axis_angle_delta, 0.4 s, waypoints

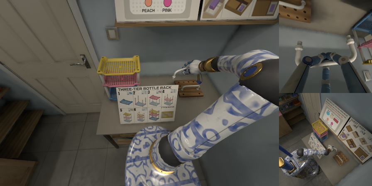R 529 -258 308, 70 17 -70, 18 90 40, 0, tips 0 -6 147, 7 4 147, -5 4 148. Base. Camera 13 140 788, 59 -9 -80, -15 -99 0

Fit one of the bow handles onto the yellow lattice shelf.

position: 1.4 8.9 5.0; rotation: 0.26 -0.39 0.88 13.1; thumb: 0.0 1.0 -0.6; index: -1.1 -0.7 -0.7; middle: 1.3 -0.9 -0.9
base: 0.0 0.0 0.0
